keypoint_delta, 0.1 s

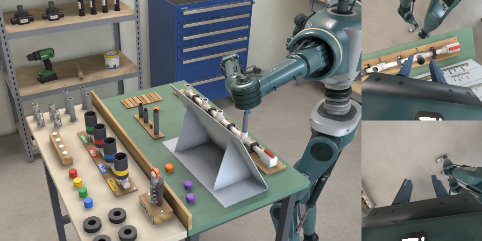R 586 846 1959, 1 100 -1, 67 -1 -74, 50. L 268 823 1444, 36 93 1, 3 0 -100, 42. Base. Camera 997, 0 52 85, 100 -1 0

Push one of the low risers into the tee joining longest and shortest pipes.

R500500500 L491477490507502523476502518 B500500500
